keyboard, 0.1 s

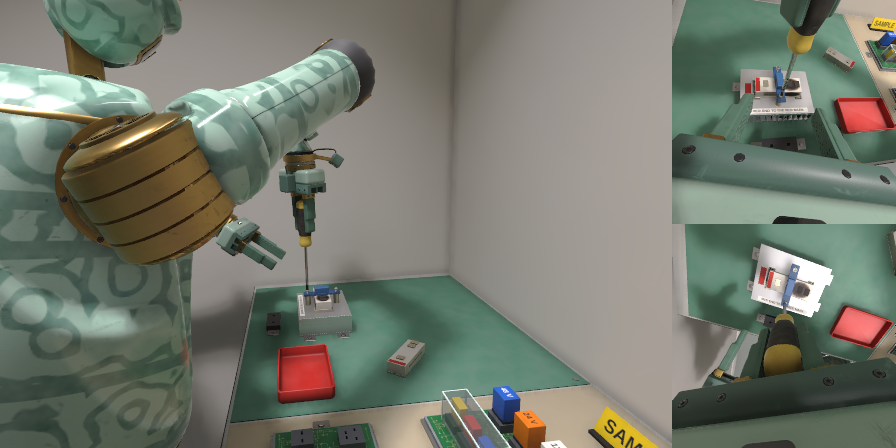R -72 167 847, 3 100 3, 61 0 -79, 29. L -142 241 856, 82 56 -10, -12 0 -99, 70. Base. Camera 388, -1 19 98, 100 3 0

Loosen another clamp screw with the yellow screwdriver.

R> r1 w1 q12 x29
